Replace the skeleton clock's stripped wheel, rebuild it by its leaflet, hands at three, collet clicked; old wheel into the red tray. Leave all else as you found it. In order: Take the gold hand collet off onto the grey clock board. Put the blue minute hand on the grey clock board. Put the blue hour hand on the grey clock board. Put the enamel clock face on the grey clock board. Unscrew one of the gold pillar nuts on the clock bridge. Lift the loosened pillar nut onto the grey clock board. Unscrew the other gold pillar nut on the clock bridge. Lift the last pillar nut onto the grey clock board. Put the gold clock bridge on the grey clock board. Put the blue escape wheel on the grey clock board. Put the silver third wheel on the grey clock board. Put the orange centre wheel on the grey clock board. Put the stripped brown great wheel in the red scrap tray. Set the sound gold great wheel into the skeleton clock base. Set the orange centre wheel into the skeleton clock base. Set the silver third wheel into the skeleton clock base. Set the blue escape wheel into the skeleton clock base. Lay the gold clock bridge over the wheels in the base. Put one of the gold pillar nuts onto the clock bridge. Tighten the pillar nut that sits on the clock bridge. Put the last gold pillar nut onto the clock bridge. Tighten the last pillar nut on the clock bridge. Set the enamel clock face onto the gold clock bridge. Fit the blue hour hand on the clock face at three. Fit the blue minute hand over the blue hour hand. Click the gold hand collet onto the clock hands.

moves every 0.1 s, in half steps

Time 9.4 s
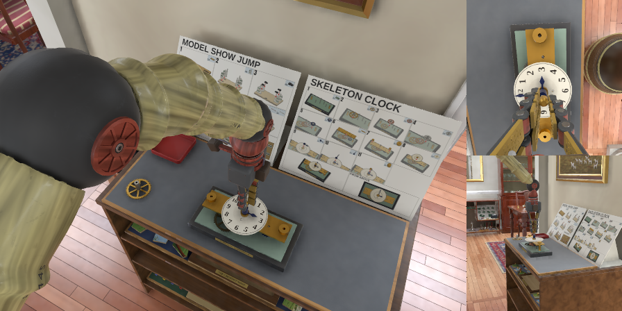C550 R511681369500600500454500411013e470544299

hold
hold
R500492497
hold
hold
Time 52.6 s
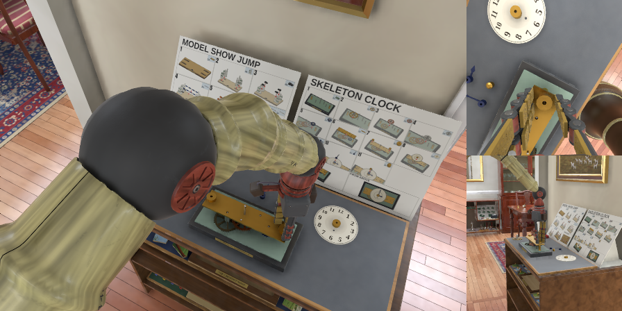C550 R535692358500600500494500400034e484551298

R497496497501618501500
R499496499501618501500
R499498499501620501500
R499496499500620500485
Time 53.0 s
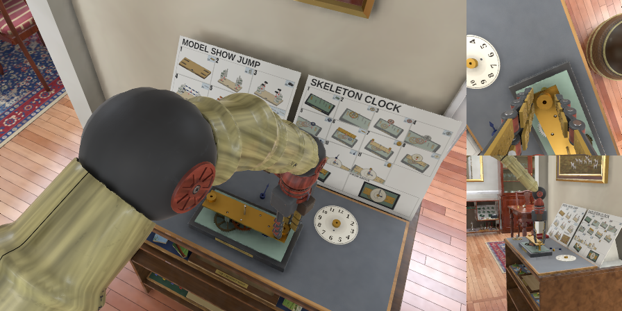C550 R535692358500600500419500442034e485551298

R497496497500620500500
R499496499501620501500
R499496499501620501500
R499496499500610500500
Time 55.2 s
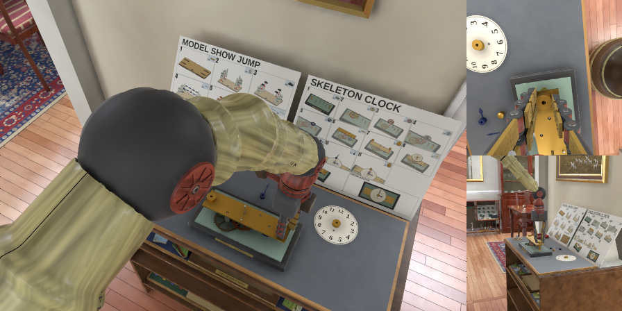C550 R535691357500600500455500411024e484551298

R499496501499378499500
R497496500500378500500
R497496500500378500500
R497496500501378499500
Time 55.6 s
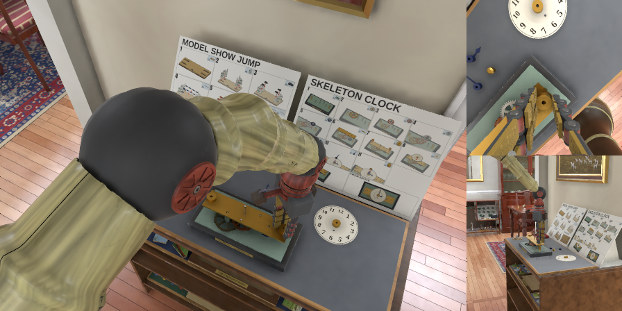C550 R535691357500600500532500405024e485551298

R497496500500380497500
R497496500499380499500
R497496500499380499500
R497496497499380499500
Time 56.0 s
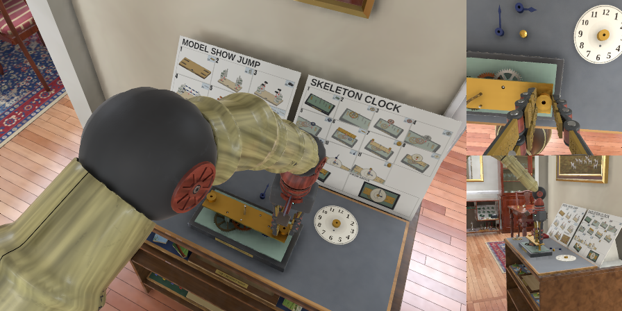C550 R535691358500600500594500466024e484551298

R497496497499380499500
R497496497499380499500
R497496497500380497500
R497496497500380497500
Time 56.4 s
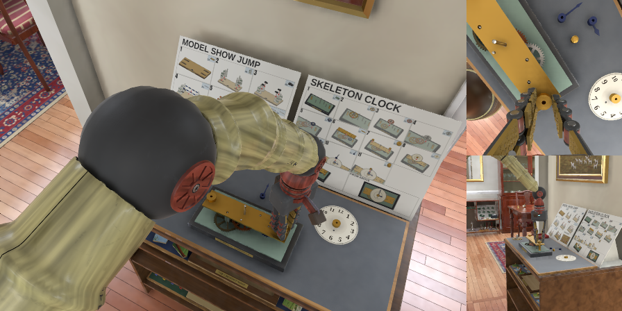C550 R535691358500600500579500562024e484551298

R497496497499380499500
R497496497499380499500
R498496496499380499500
R498496496499380499510
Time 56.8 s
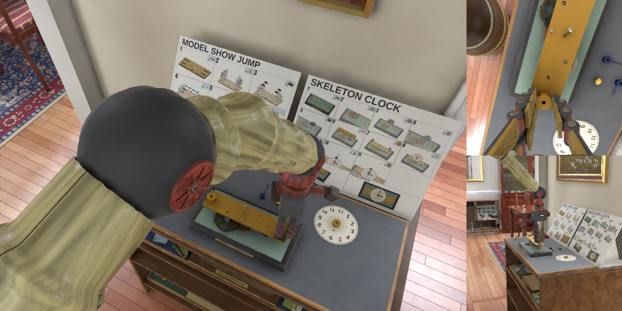C550 R535691358500600500501500600024e484551298

R500496497499380499500
R500496497499396499500
R500496497500480500500
R500496497500570500500
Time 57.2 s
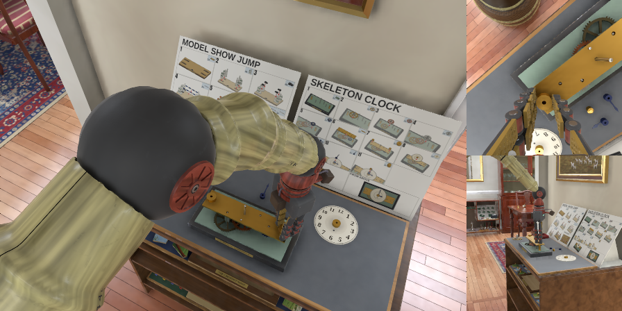C550 R535691357500600500462499593029e484551298

R500496497500612500500
R499498499500620500500
R497498500501620501500
R497496500501620501500
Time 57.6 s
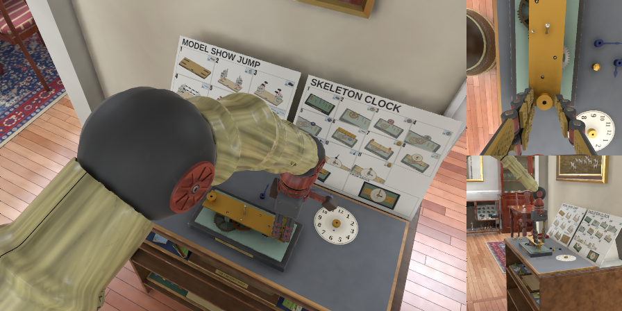C550 R535691358500600501548500588034e484551298

R499496499500620500500
R500496497500620500500
R499496499501620501500
R499496499501620501500
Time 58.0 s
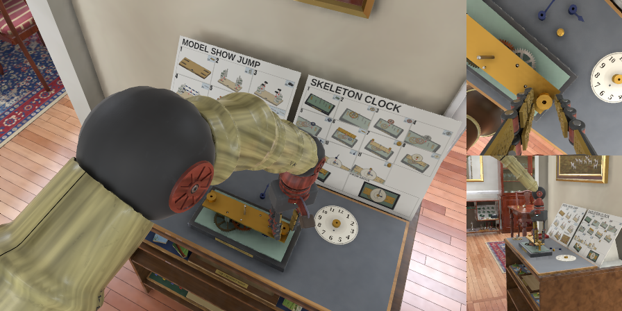C550 R535691358500600501599500516034e484551297

R499496499501620501500
R499496499501618501500
R499496499501618501500
R499498499500620503500
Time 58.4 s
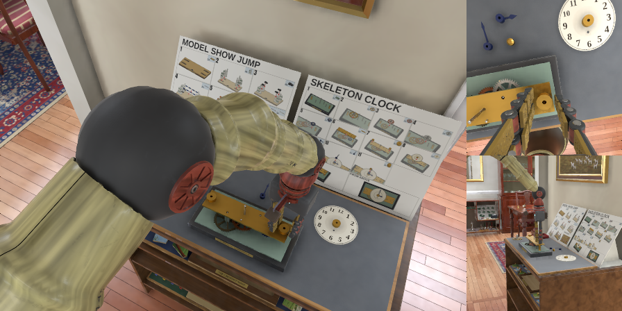C550 R535691358500600501575500434034e484551297

R499498499500620503500
R499496499500620500500
R499496499500620500500
R497496497501620501500
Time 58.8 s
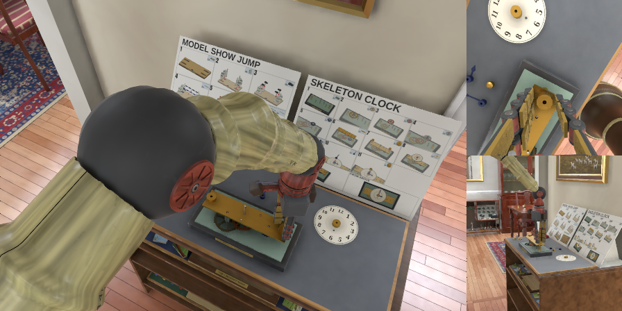C550 R535691358500600500506500400034e484551298

R499496499501620501500
R499496499501618501500
R499498499501618501500
R499498499500620500485
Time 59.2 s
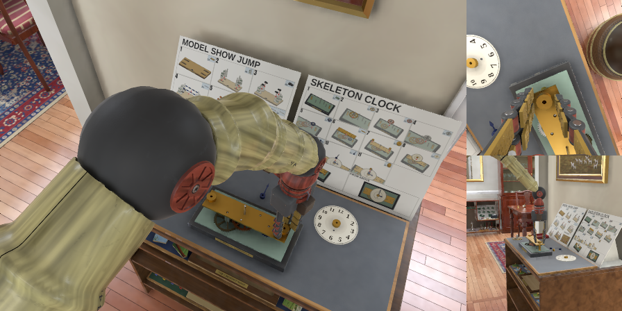C550 R535691358500600500419500442034e484551298

R499496499500620500500
R499496499501620501500
R497496497501620501500
R499496499500612500500
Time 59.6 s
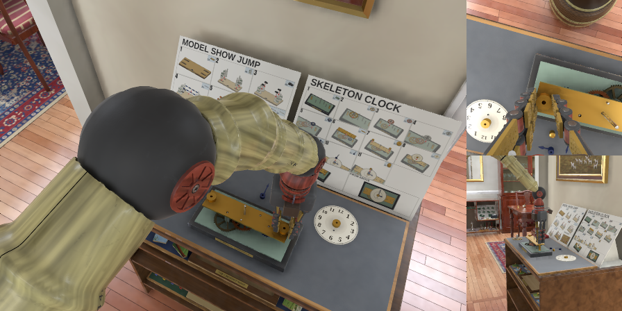C550 R535691358500600500401500517024e484551298

R499496499500570500500
hold
R500496497501504499493
R500496497500500500504
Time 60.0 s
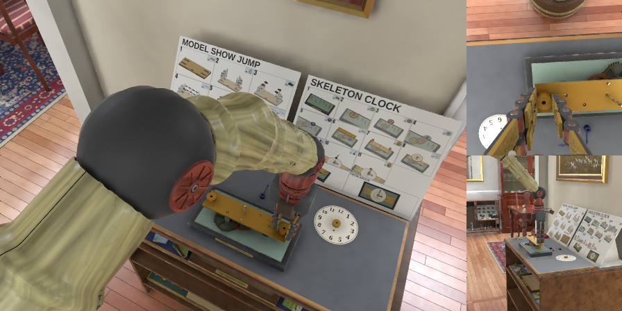C550 R535691358500600500411500546024e484551298

hold
hold
hold
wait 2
R499496499501450499500
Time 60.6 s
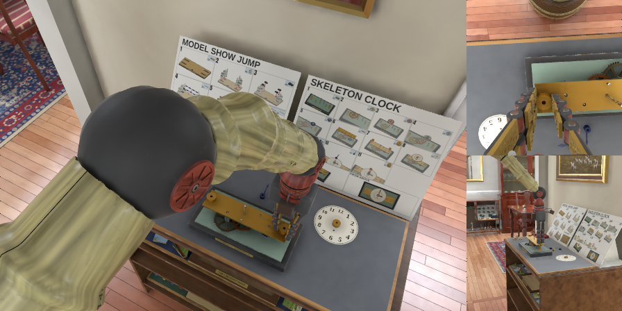C550 R535691358500600500409500542023e484551298

R500496497501400499500
R499496499499382499500
R500496500499380499500
R500496500500380497500
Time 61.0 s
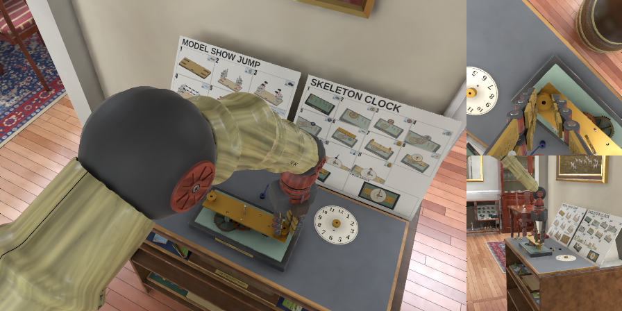C550 R535691357500600500410500457023e484551298

R500496500501380499500
R500496500501380499500
R500496500500380497500
R499496499500380497500
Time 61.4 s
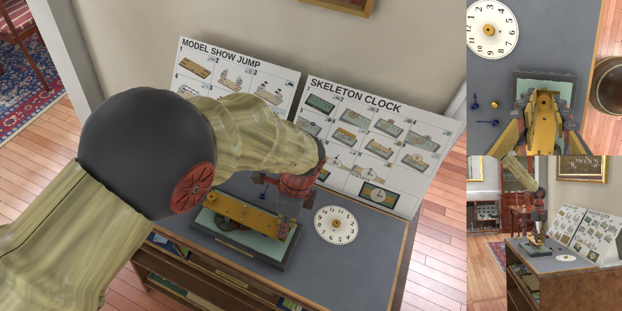C550 R535691357500600500477500403023e484551298

R499496499499380499500
R497496500500380500500
R497496500500380500500
R497496500499380499500
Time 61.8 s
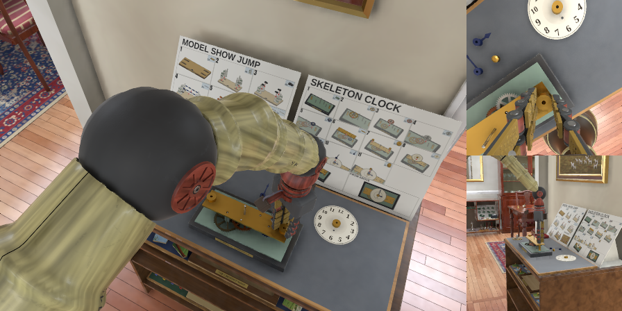C550 R535691358500600500562500422023e485551298

R497496500500380497500
R497496497500382497500
R497496497499382499500
R497496497499380499500
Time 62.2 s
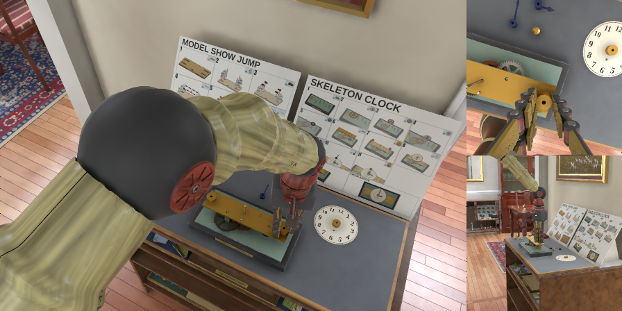C550 R535691358500600500600500499023e484551298

R497496497499380499500
R497496497499380499500
R497496497499380499500
R497496497500380497500
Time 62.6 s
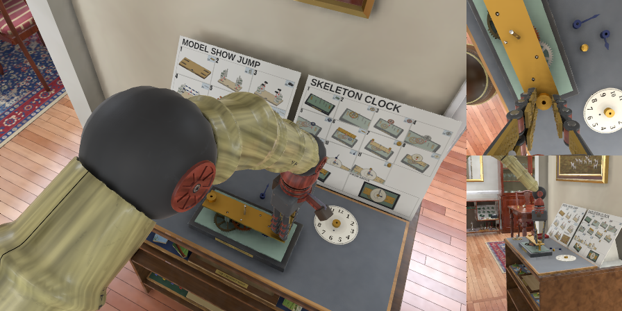C550 R535691358499600500563500577023e484551298

R497496497500380497500
R497496497500380497500
R500496497499380499510
R500496497499380499500
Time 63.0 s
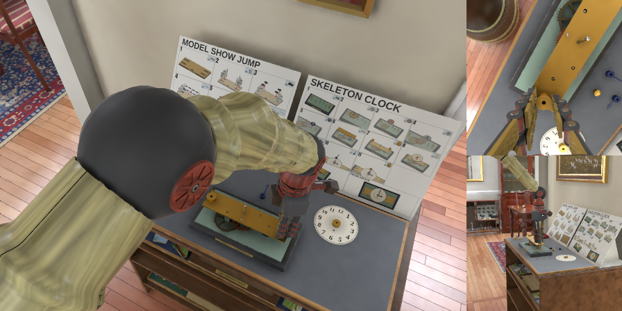C550 R535691358500600500479500598023e484551298

R500496497500396497500
R500496497501480499500
R499496499500570500500
R499496499500612503500
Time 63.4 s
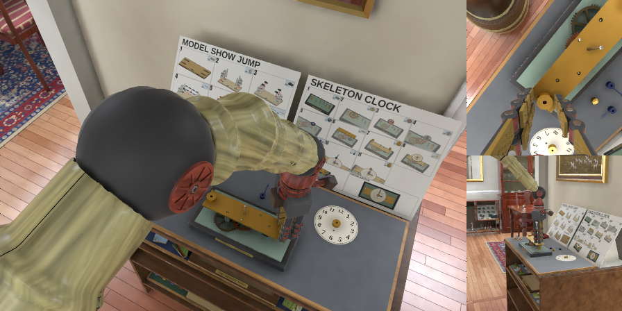C550 R535691357500600500483500599034e484551297

R499496499501620501500
R499498499500620500500
R499498499500620500500
R499496499501620501500
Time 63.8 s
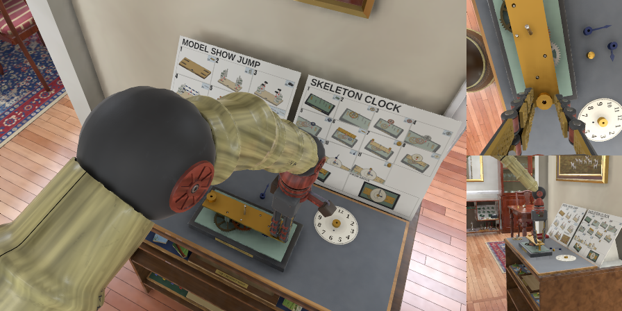C550 R535691358500600500558500581034e484551298

R499496499501620501500
R499496499500618500500
R499496499500618500500
R499496499501620501500
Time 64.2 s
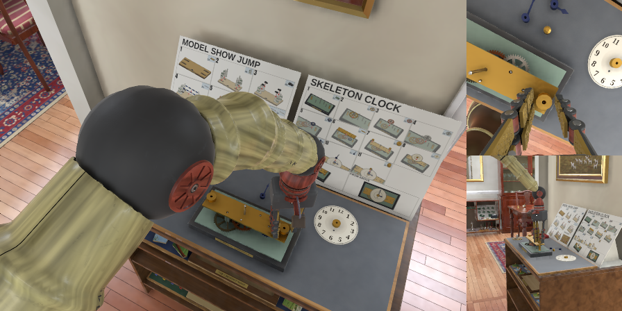C550 R535691358500600500600500495034e484551298

R499496499501620501500
R499496499501620501500
R499496499501620501500
R497498497501620501500
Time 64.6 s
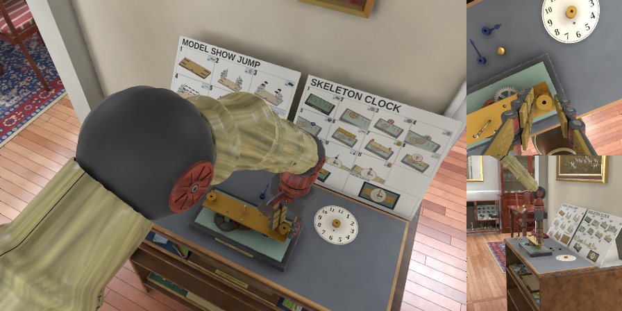C550 R535691358500600500558500418034e484551297

R499498499501620501500
R499496499501620501500
R499496499501618501500
R497496497501618501500
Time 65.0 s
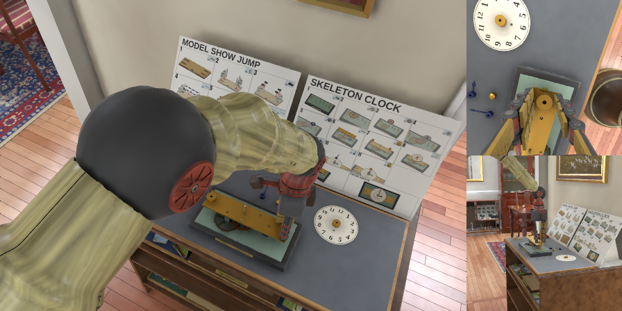C550 R535691358500600501483501401034e484551297

R499496499500620503500
R499496499500620503500
R499498499500620500486
R499498499500620500500
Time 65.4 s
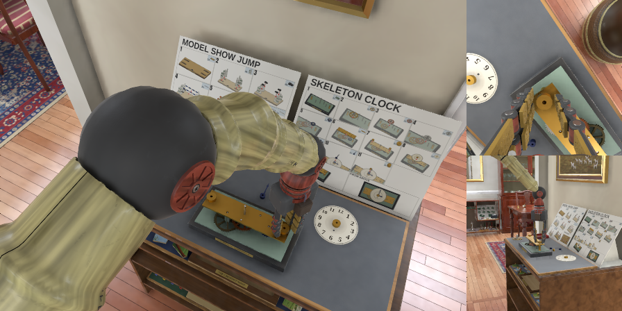C550 R535691358500600500413500452034e484551298

R499496499500620500500
R499496499501618501500
R499496499501610501500
R499496499500570500500
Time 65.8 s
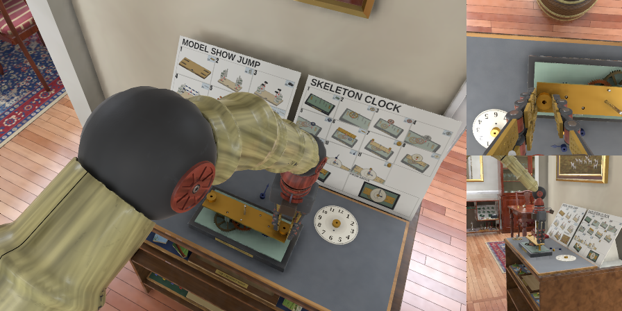C550 R535691358499600500407499536024e485551298

R499496499500526500500
hold
R497496497501500499493
R497496497501500499504
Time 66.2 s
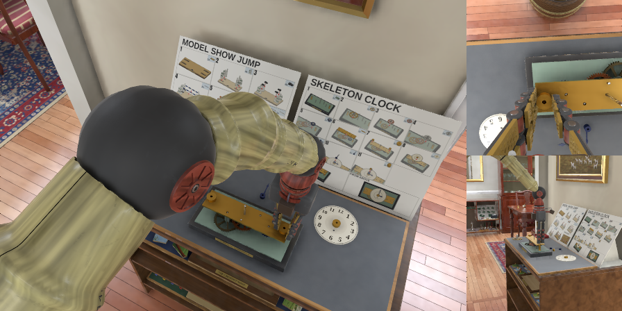C550 R535691358500600501411500546024e484551298

R497496497500500500500
hold
R499496499500490500500
R499496499500450500500
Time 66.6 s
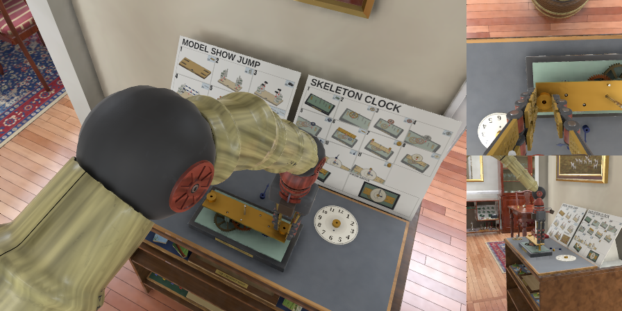C550 R535691358500600501408500540024e484551297

R499496499499406499500
R499496499499384499500
R499496499499380499500
R499496499500382497500
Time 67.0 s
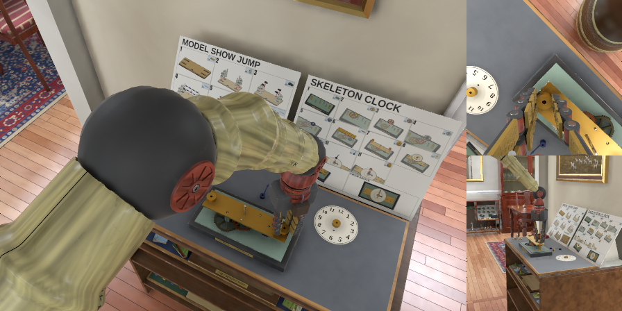C550 R535691358500600500405500467024e484551298

R499496499500382497500
R499496499500380497500
R500496497499380499500
R500496497499380499500
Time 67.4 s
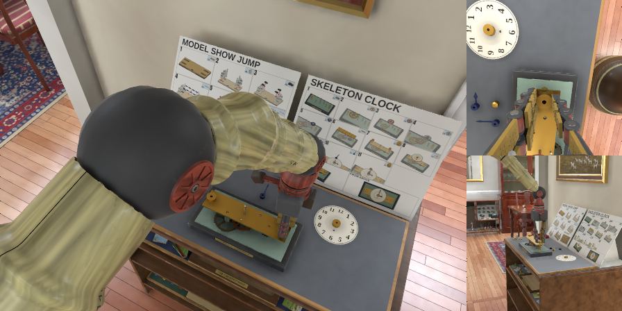C550 R535691358500600500466500406024e484551298

R500496497500380497500
R499496499500380497500
R499496499499382499500
R499496499499382499500
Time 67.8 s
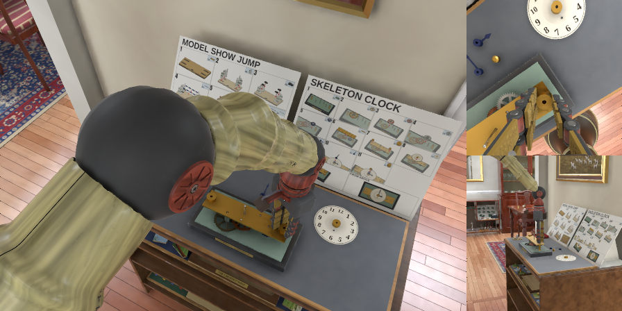C550 R535691358500600500561500421024e484551297

R499496499499380499500
R499496499499380499500
R499496499499380499500
R499494499500380497500
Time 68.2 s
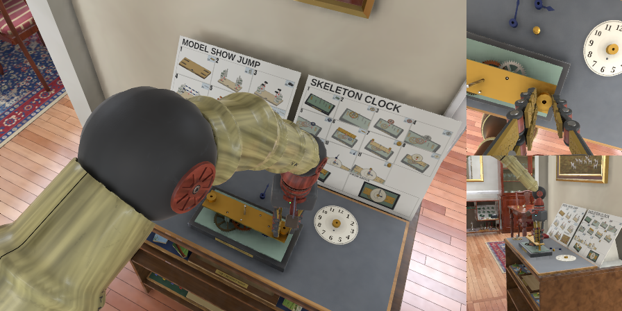C550 R535691357499600500600501498024e485551297

R499494499500380497500
R499492499500380497500
R499492499500380497500
R499490499500380497500
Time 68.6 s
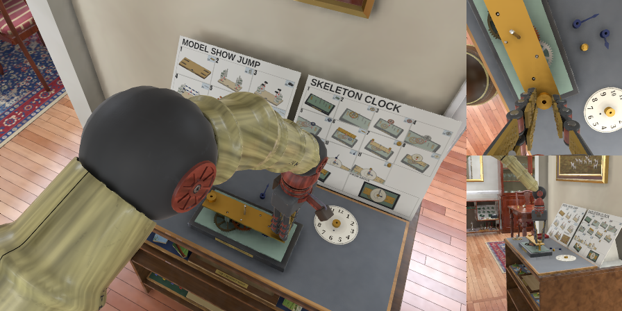C550 R535691358499600500564500577024e484551297

R499490499500388497500
R496494499500430497500
R497498500500476500500
R499498499
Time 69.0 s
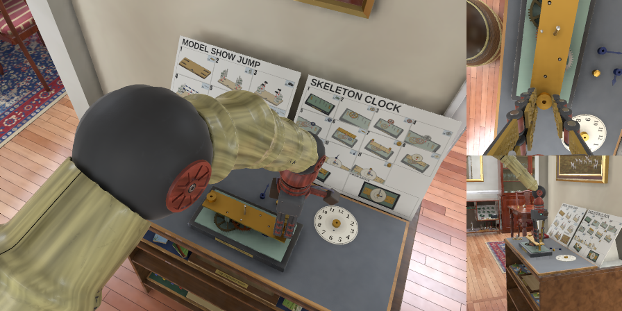C550 R535690358500600500526500596024e484550297

hold
hold
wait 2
R497494497
hold
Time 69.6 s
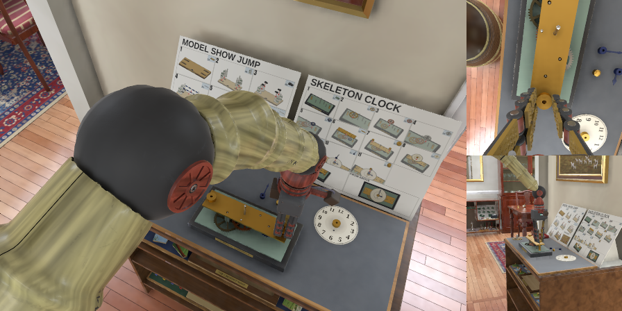C550 R535690357500600500527500596024e484550297

hold
hold
hold
R499486499500506500500
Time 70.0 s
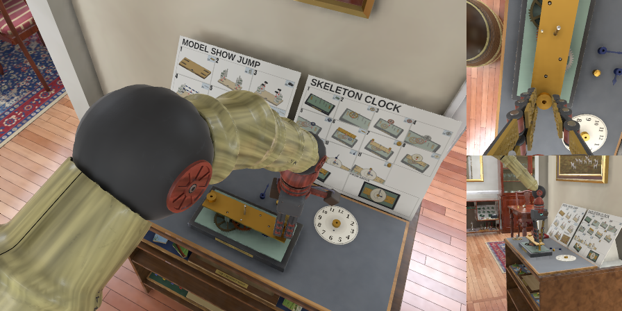C550 R535690357500600500527500596024e484550297

R500474497500518500500
R510466495500554500500
R521472489500588500500
R539494485501604501500
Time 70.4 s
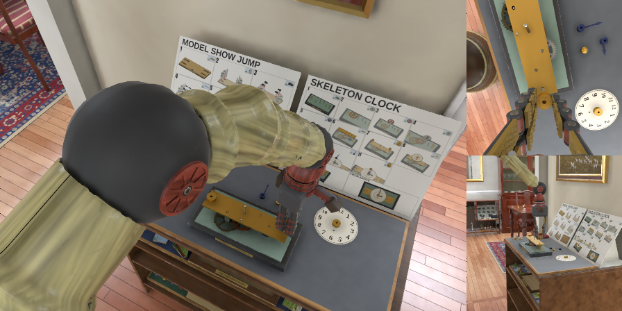C550 R538684356500600500568500573024e484548295

R553516481501606501500
R556532481500606500500
R555536483500608500500
R543540483500608500500
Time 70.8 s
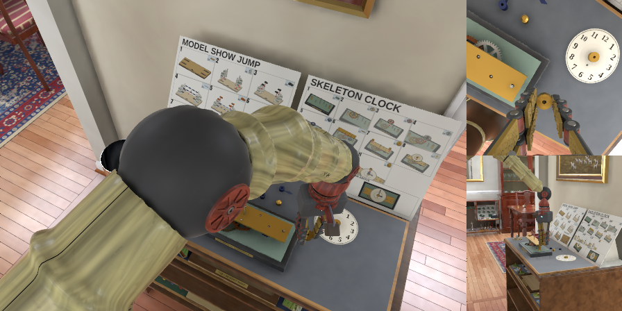C550 R551692353499600500600501501024e492554296

R536544485501608499500
R524552489501608499500
R517556494501604499500
R508550497500586500500
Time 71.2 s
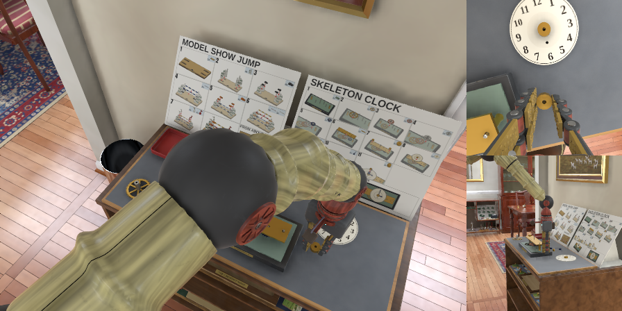C550 R556703351499600500577500437024e498562297

R501540499500564500500
R497526497501536499500
R496514499
hold
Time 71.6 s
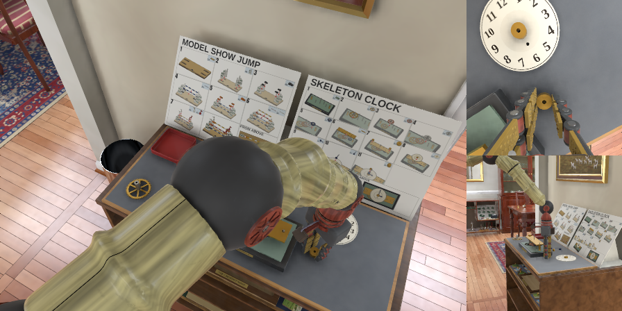C550 R556710351500600500555500416024e500567299

hold
R499498499
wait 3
R497496500500500500515
hold
hold
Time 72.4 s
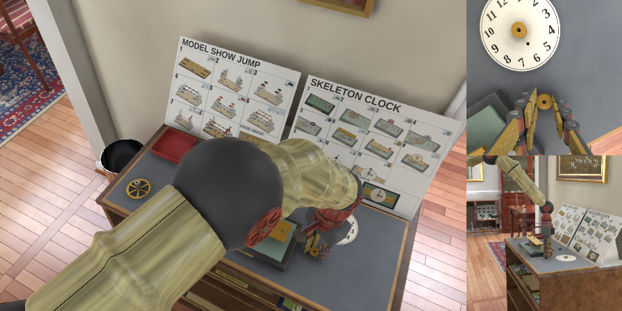C550 R556710351500600500555500416024e500567299

hold
hold
hold
R497496497
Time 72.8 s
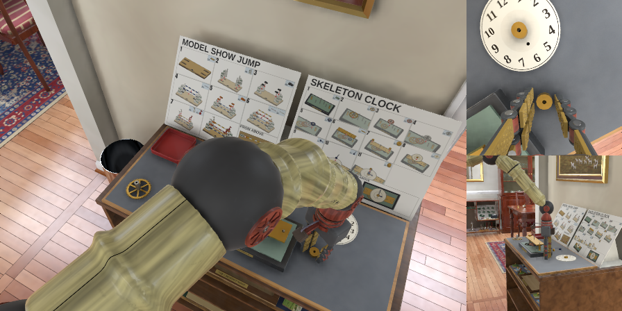C550 R556710351500600500555500416038e500567299

hold
hold
hold
R497486500
R497472500500504500500
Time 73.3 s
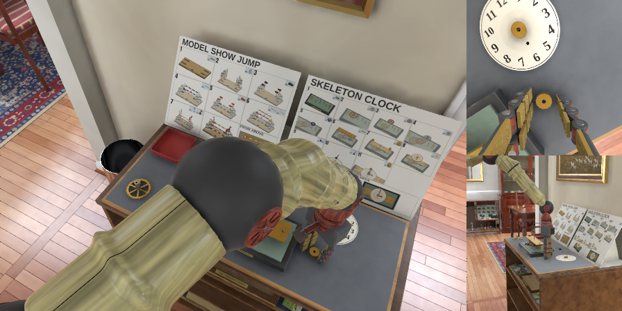C550 R556709351500600500555500416039e500567299

R497448500500520500500
R492430500500540500500
R473418508500564500500
R454418517500578500500
